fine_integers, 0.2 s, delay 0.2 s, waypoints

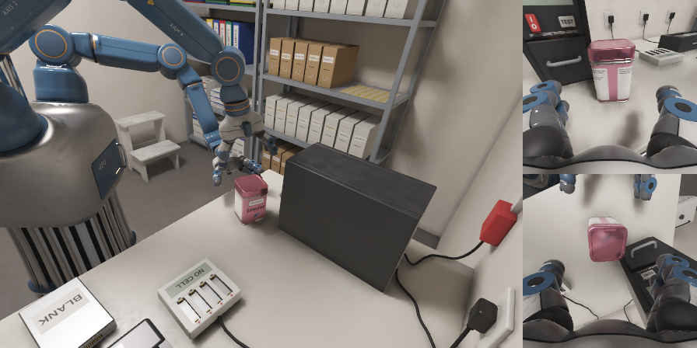R 608 -171 1103, 21 1 -98, 91 37 20, 111, tips 0 -68 116, 15 66 118, -15 66 118. L 589 -74 974, 38 -92 -12, -93 -38 0, 114, tips 0 69 116, 15 -67 117, -15 -67 117. Camera 580 -774 1426, 10 84 -53, 100 -7 6
60847,-17099,110267,16631,24598,1908,11135,0,-6784,11587,1525,6611,11764,-1525,6610,11764,58875,-7403,97357,15945,-10677,14115,11389,0,6913,11571,1521,-6736,11746,-1519,-6736,11746

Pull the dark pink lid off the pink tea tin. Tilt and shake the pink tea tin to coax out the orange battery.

61302,-16892,108179,16488,24648,1751,11165,0,-6845,11585,1526,6642,11753,-1524,6642,11753,59315,-8481,96469,15968,-10681,14137,11352,0,6918,11567,1521,-6713,11759,-1519,-6713,11759
